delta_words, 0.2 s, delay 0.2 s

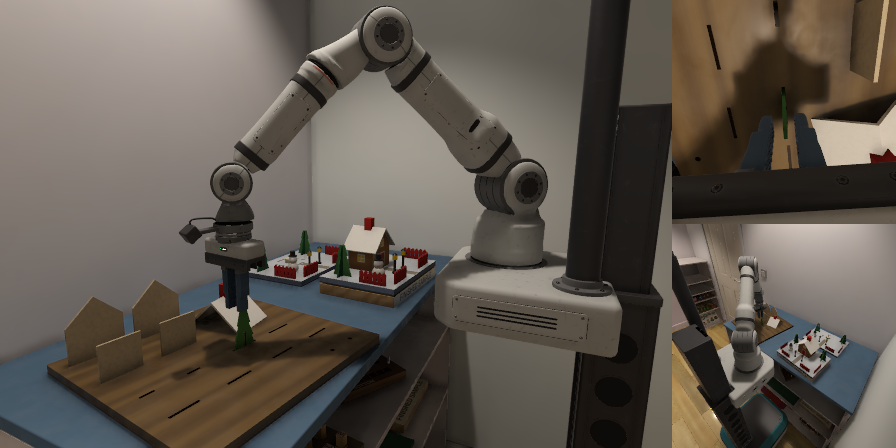R -185 278 744, 0 100 0, -82 0 57, 20. Base. Camera 387, 0 17 98, 100 0 0

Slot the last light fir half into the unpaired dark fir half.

R down 46
